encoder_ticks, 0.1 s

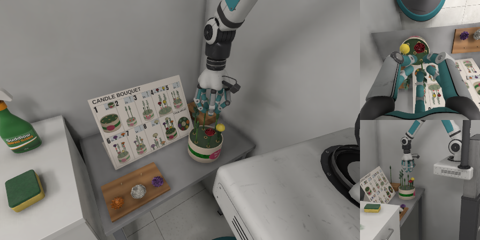R joints -6 21 122 1 40 -40, 476 46 265, -7 0 -100, 71 70 -5, 31, tips 0 -24 146, 23 -7 146, 14 19 146, -14 19 146, -23 -7 147. Torso joints 797. Camera 20 334 628, 73 -27 -62, -33 -94 2
1983,2290,3441,2061,2506,1598,31,0,-24,146,23,-7,146,14,19,146,-14,19,146,-23,-7,147,797

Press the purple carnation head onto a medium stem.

1905,2288,3484,2071,2457,1701,32,0,-25,147,24,-8,146,15,19,147,-14,19,146,-23,-7,146,797
